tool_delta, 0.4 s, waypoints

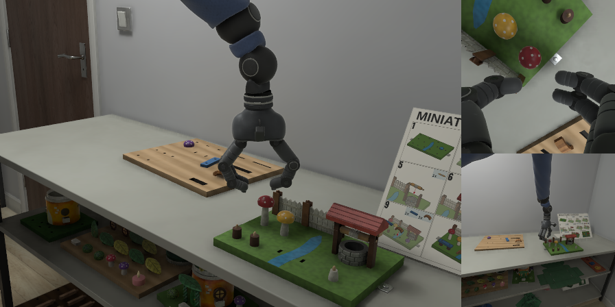R 70 388 989, 5 100 0, -100 5 8, 45, tips 0 -34 159, 15 33 160, -15 33 160. Base. Camera 475, 1 30 95, 100 -2 0

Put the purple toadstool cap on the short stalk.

R366560483498500513499t500500500i500500500m500500500 B500500500
